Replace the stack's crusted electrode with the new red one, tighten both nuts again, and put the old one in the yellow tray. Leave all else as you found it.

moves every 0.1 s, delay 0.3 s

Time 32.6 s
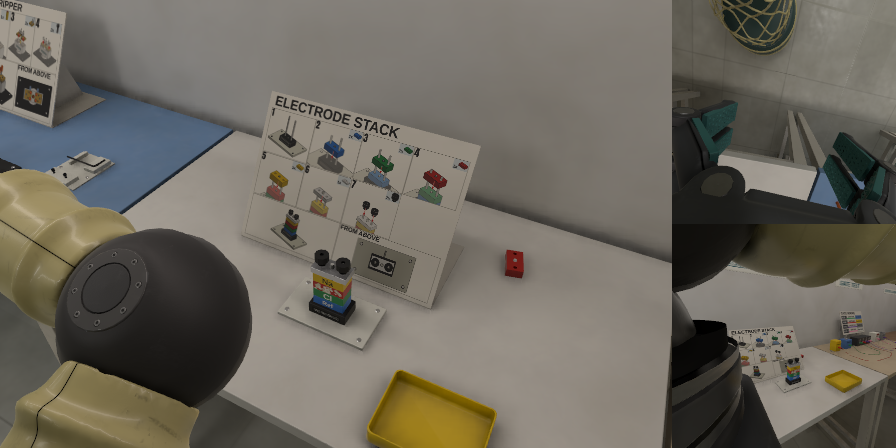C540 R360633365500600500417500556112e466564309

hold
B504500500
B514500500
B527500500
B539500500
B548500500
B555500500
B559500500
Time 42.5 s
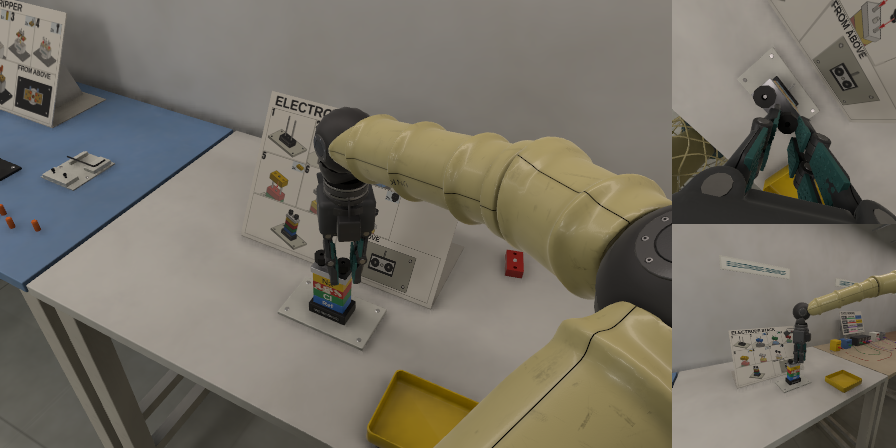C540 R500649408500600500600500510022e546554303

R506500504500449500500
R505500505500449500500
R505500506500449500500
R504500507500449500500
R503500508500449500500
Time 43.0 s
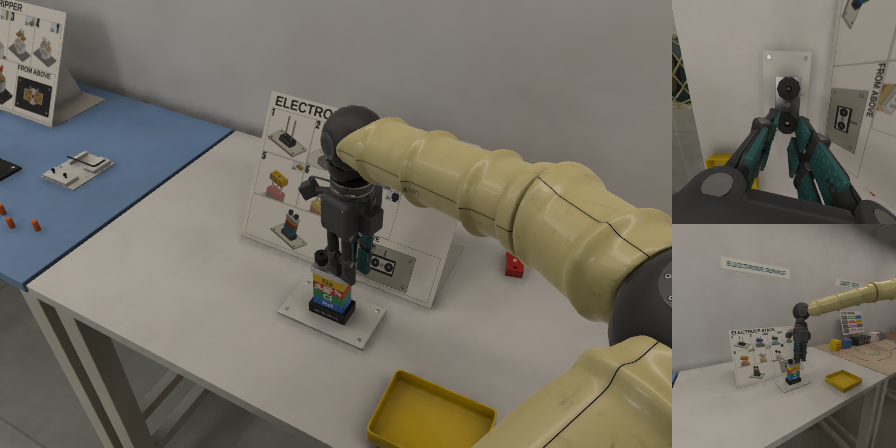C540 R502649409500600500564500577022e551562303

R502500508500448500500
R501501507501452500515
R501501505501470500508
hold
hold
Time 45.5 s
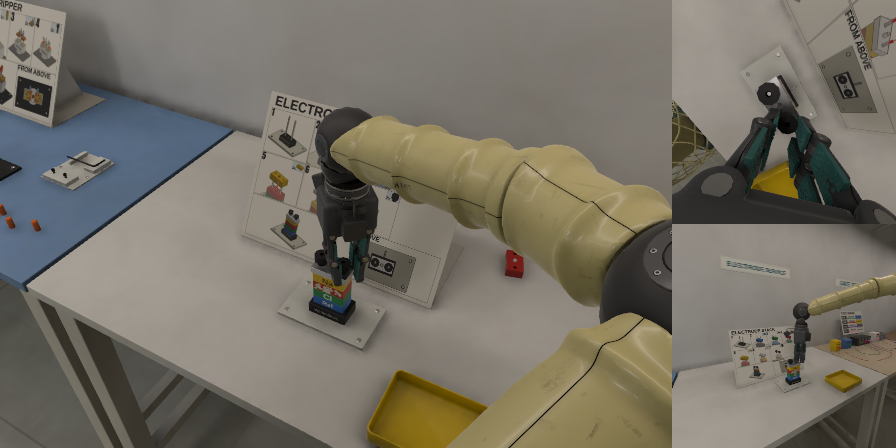C540 R501649408500600500595500531023e547557303

R505500506500448500500
R504500507501449500500
R502500508501449500500
R501500508500449500500
R500500507500452500500
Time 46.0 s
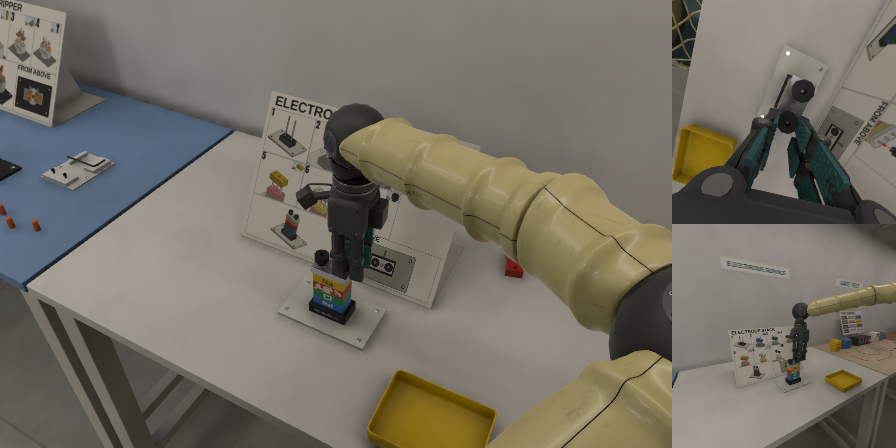C540 R503649410499600500529501596023e553567304

R500500505501470500500
hold
hold
hold
R501500501501500499514
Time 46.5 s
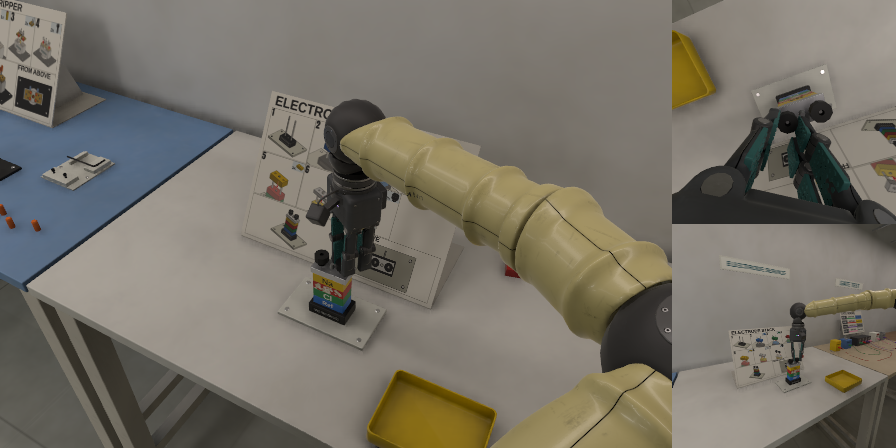C540 R503649413499600499457500590022e554574306

R501500501501500499508
hold
R500500500500500500500
R500500499500511500500
R500500496500531500500
R500499494500546500500
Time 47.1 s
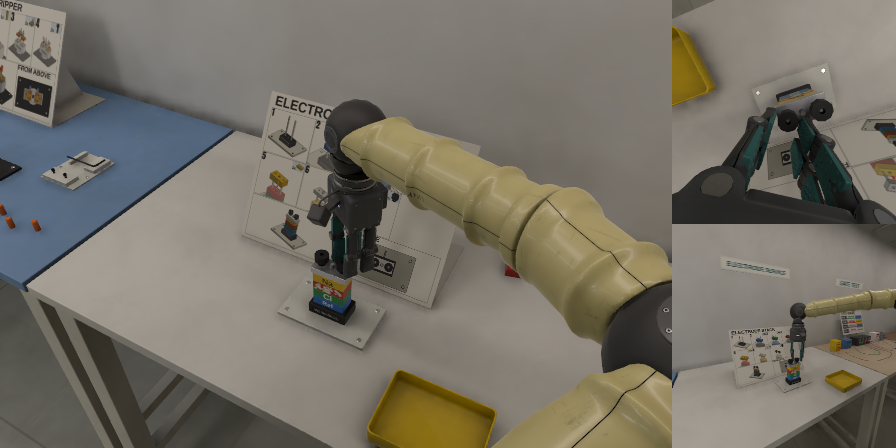C540 R503649413500600500457500590030e554574306

R499499493500551500500
R498499493500551500500
R497499494500551500500
R497499495500551500500
R495499495500551500500
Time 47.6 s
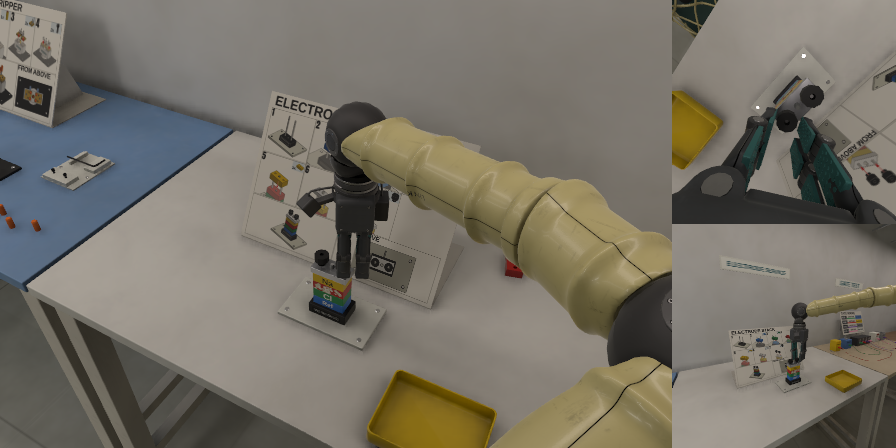C540 R503649412500600500506500600030e553568304

R494499496500551500500
R494499497500551500500
R495500498500539500470
R497499499500519500500
hold
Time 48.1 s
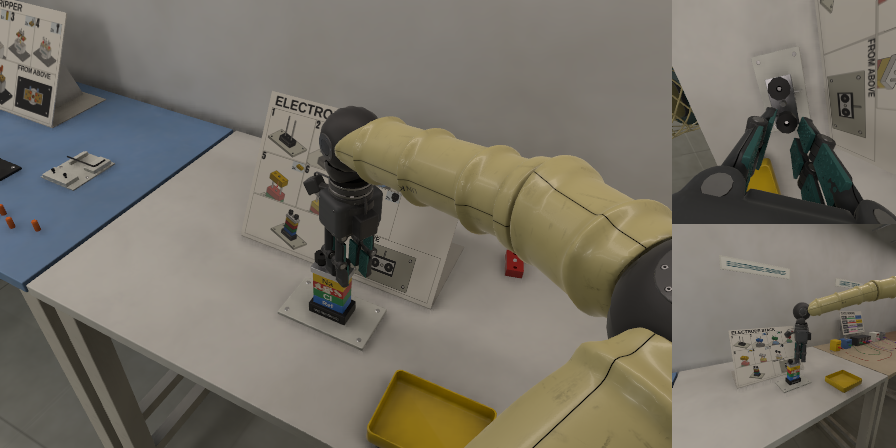C540 R501649408500600500590500544030e549559303

hold
R502499501500488500500
R505499502500468500500
R506499503500454500500
R506500504500449500500
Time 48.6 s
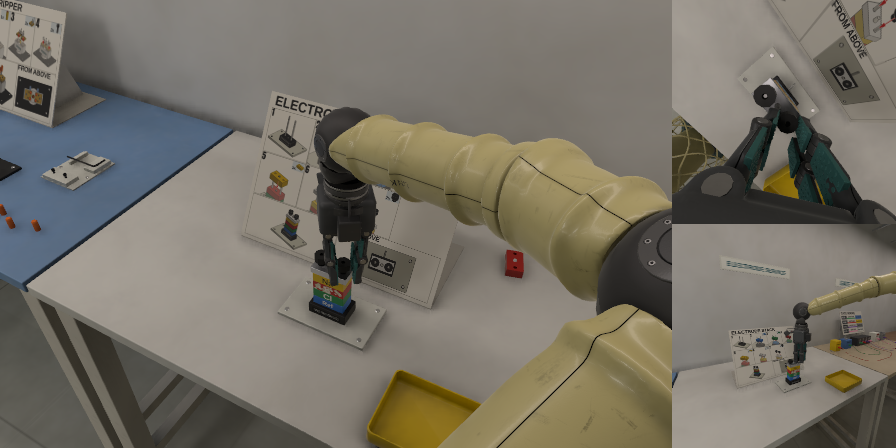C540 R500649408500600500600500509024e546555303

R506500505500448500500
R505500506500448500500
R504500507500449500500
R503500507500449500500
R501500508500449500500
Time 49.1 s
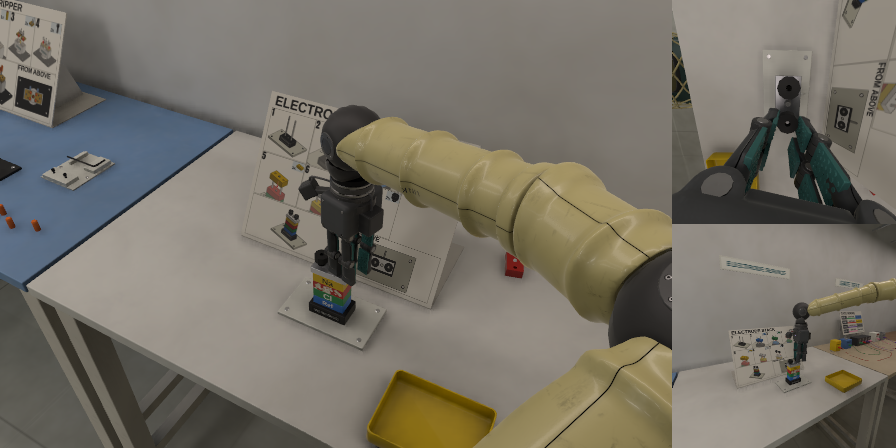C540 R502649409500600500563500577024e551563303

R500500508500449500500
R500500506500460500514
R500500504500480500507
R500501501
hold
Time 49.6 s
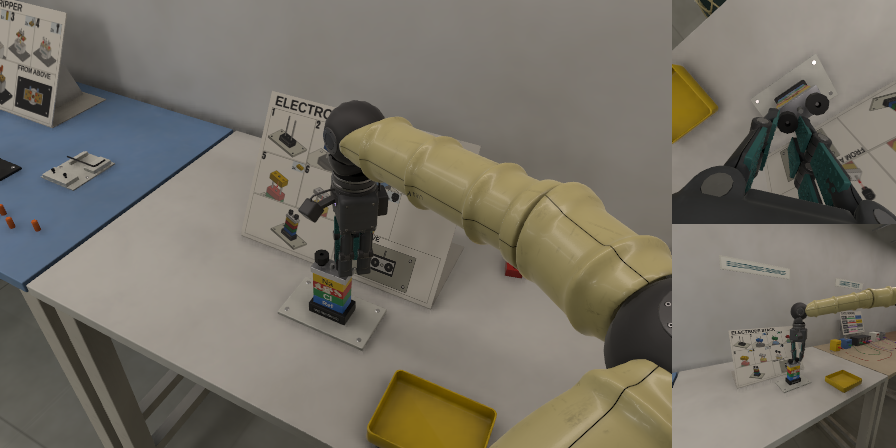C540 R503649412500600500483500598024e554572306

R500500498500512500500
R501500496500532500500
R500499494500546500500
R499498493500550500500
R498499493500551500500e498487494
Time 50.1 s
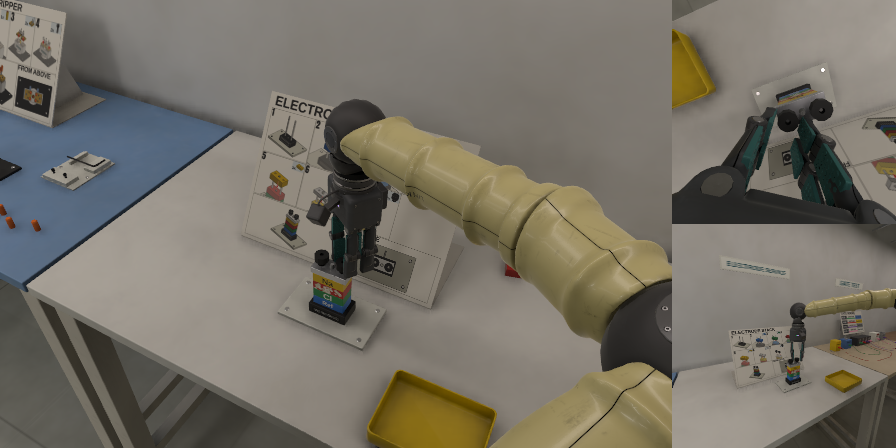C540 R503649413500600500463500593031e554573306

R497499494500551500500
R497500495500551500500
R495499495500551500500
R494499496500551500500
R494499497500551500500
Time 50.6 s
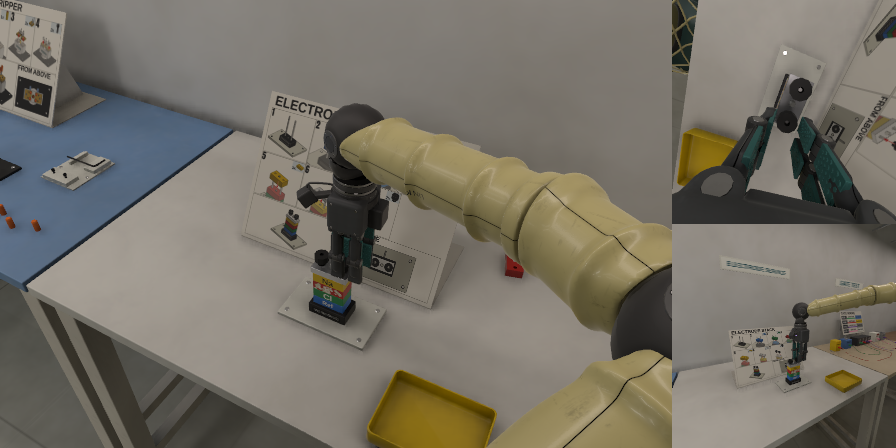C540 R503649410500600500543500590031e552565304

R495499498500539500469
R497499499500519500500
hold
hold
hold
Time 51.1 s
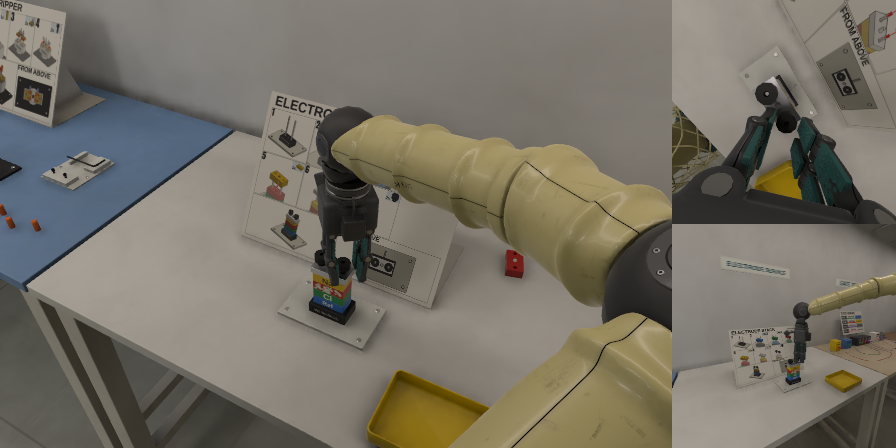C540 R500649408500600500598500519031e547556303

hold
R502500501500488499500
R504500502500468500500
R506500503500454500500
R506500504500449500500
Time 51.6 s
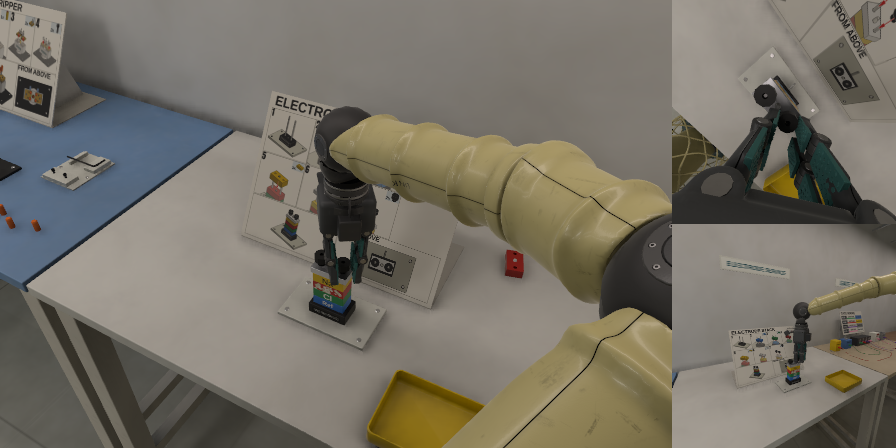C540 R500648408499600500600501509023e547555303

R505500505500448500500
R505501506500449500500
R503501507500449500500
R502501507500449500500
R501501508500449500500
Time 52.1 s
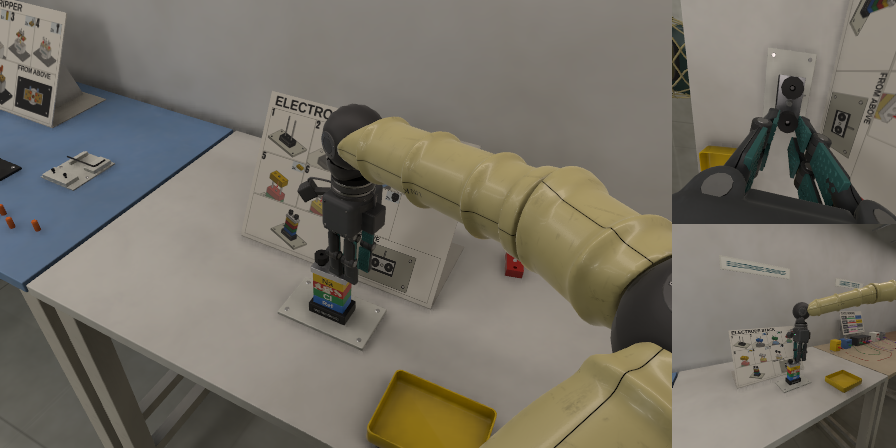C540 R503648409500600500555500583023e552564303

R500501508500449500500
R500501506500460500500
R500501504500480500500
hold
R501501501
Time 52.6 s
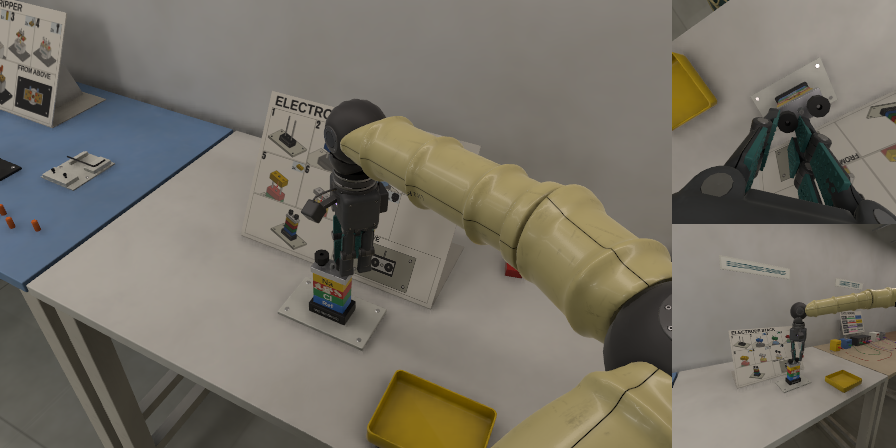C540 R503648413500600499466501594023e554572306

hold
R501501501501500500515
R501501501501500500507
R500500501
hold
hold
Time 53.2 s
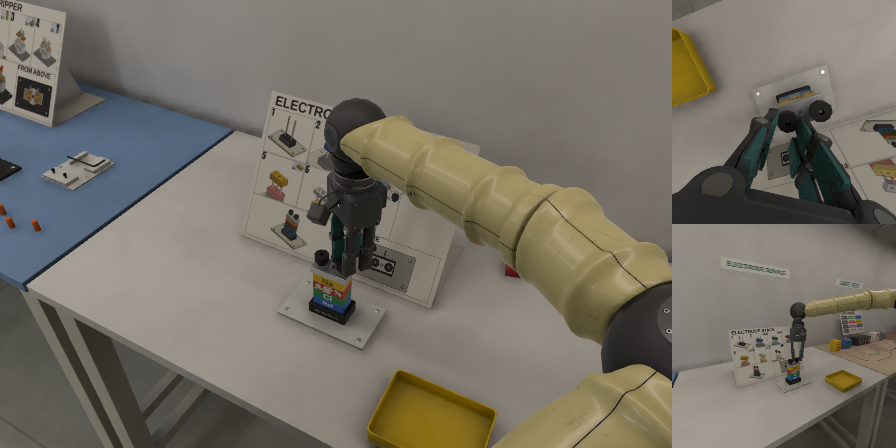C540 R503648413499600499457500590025e554574306

hold
R500500498500511500500
R501500496500532500500
R500499494500546500500
R499500493500550500500
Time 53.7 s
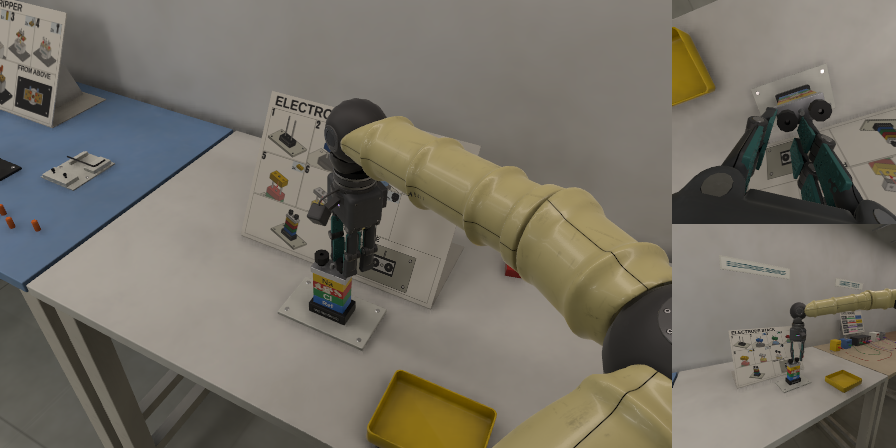C540 R503649413499600500459500591031e554574306

R499499494500551500500
R498500494500551500500
R496499494500551500500
R495499495500551500500e493485498
R495499496500551500500
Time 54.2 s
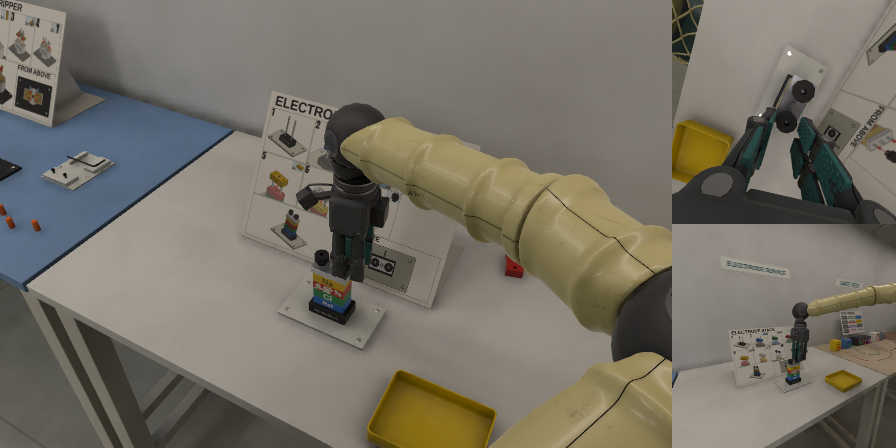C540 R503649410499600500543500590031e553567304

R495500497500551500500
R495500498500540500470
R496499499500519500500
hold
hold
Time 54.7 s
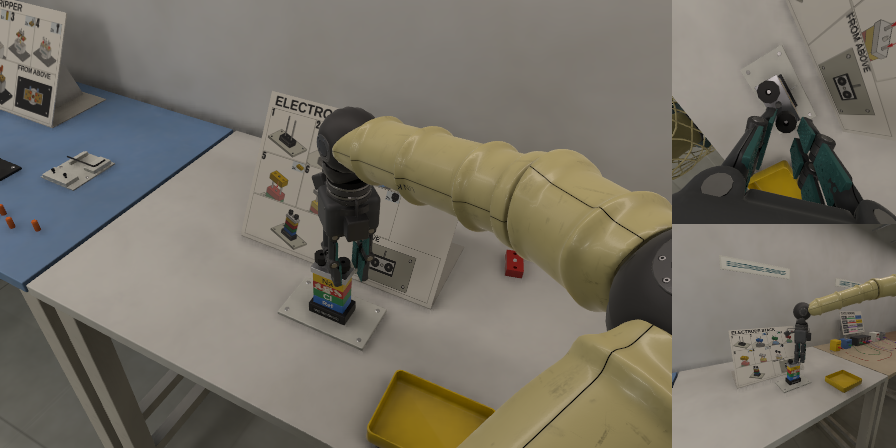C540 R500649408500600501598500519030e548558303

R502500500500488500500
R504500501500468500500
R506500503500454500500
R506500504500450500500
R505500505500449500500
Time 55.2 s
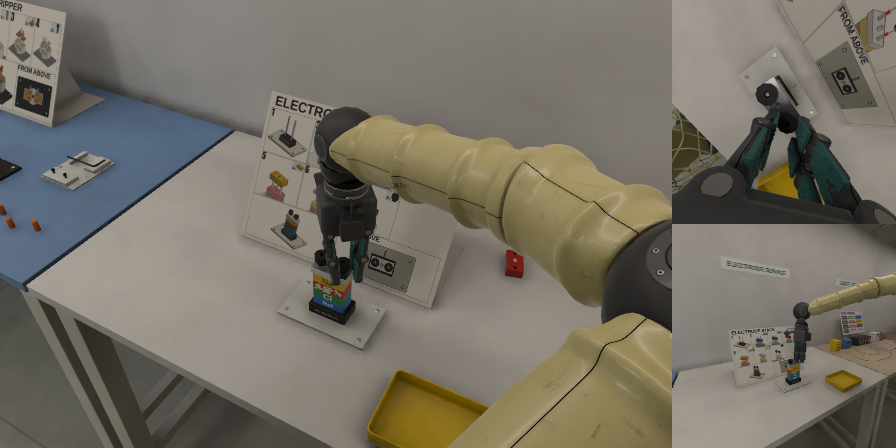C540 R500648408500600501597500523023e548556303

R504500506500449500500
R503500507500449500500
R502500507500449500500
R501500507500449500500
R500500508501449500500
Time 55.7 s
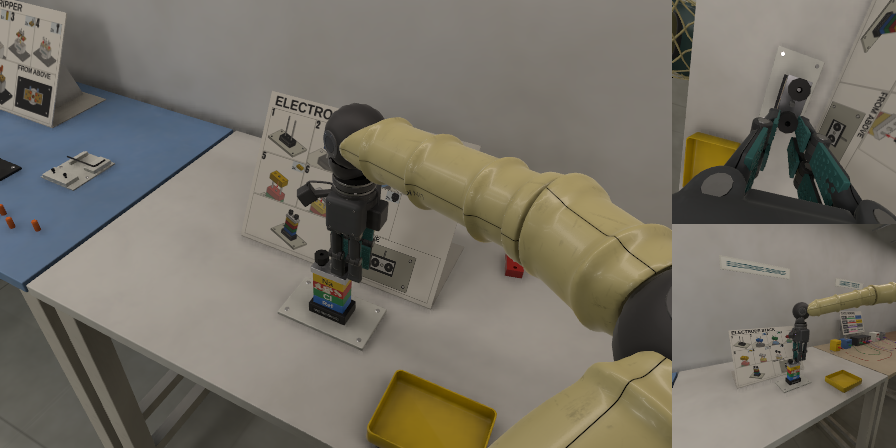C540 R503648410499600500539501592022e553566303

R499500506501461500514
R500500504501481500508
hold
hold
hold
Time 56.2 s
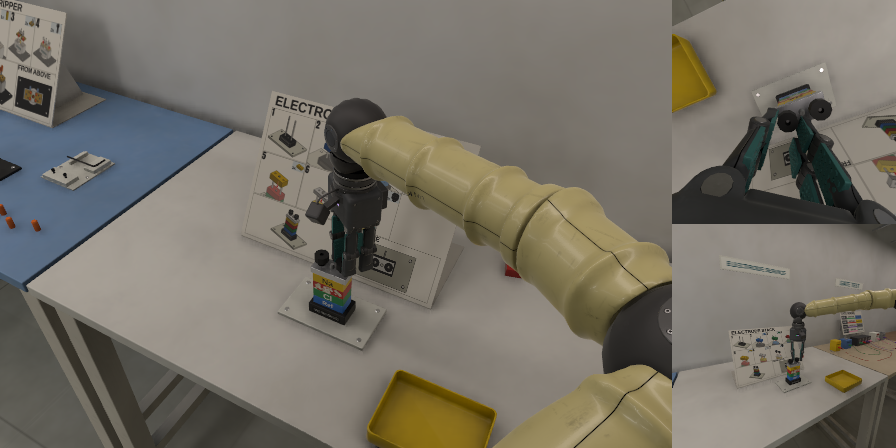C540 R503648413499600500458500591036e554574306

hold
R500500498500511500500
R500500495500532500500
R500499494500546500500
R499499493500550500500
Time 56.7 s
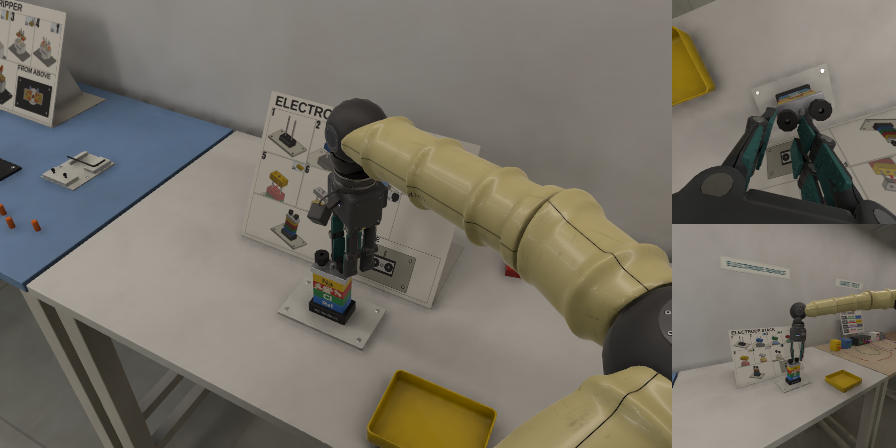C540 R503649413499600500459500591031e555574306

R499499494500551500500
R498500494500551500500
R496500494500551500500
R495499495500551500500
R494499496500551500500
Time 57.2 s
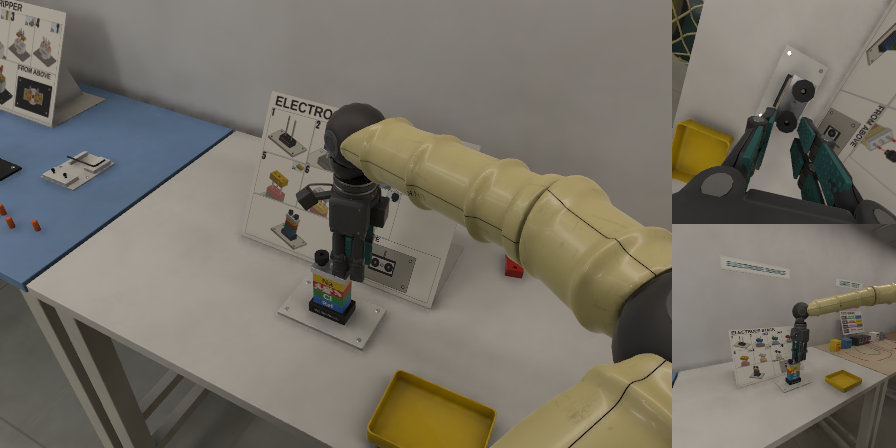C540 R503649410500600500534500594031e553567304

R494499497500551500500e491484500
R495500498500539500470
R498499500500519500500
R499500500
hold
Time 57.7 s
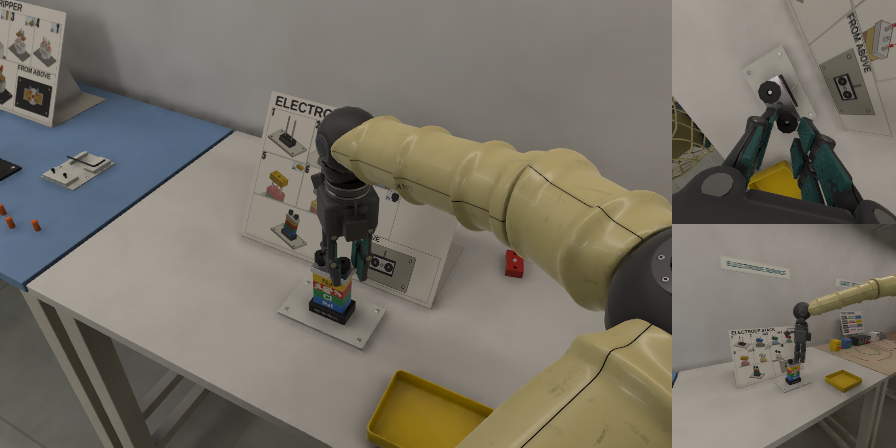C540 R500648408500600501598500519030e548558303

R502500500500488500500
R504500501500468500500
R506500503500454500500
R506500504500449500500
R505500505500449500500
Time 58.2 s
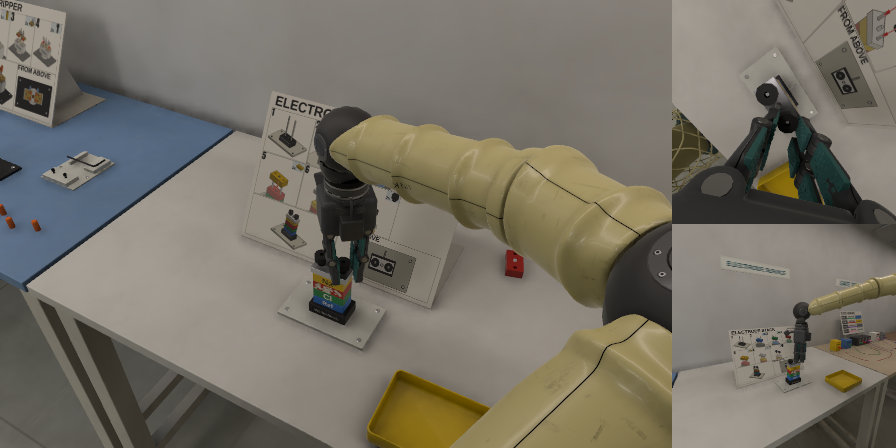C540 R500648408500600500597500523024e548557303

R504500506500449500500
R503500507500449500500
R502500507500449500500
R501500507500449500500
R500500508500449500500
